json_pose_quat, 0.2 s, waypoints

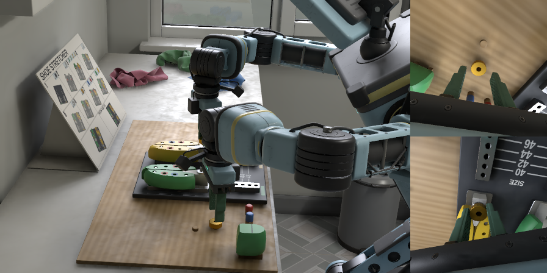R 535 -74 92, 0 0 -100, -38 93 0, 28. L 493 237 54, 0 0 -100, 26 -96 0, 44. Base. Camera 484 1466 757, 3 -92 -39, -100 -5 3
{"right": {"position": [0.535, -0.074, 0.092], "rotation": [0.000, -0.192, 0.981, 0.000], "gripper": 0.028}, "left": {"position": [0.493, 0.237, 0.054], "rotation": [0.002, 0.991, 0.134, -0.003], "gripper": 0.044}, "base": [0.000, 0.000, 0.000]}

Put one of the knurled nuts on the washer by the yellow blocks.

{"right": {"position": [0.536, -0.074, 0.090], "rotation": [0.000, 0.069, 0.998, 0.000], "gripper": 0.000}}
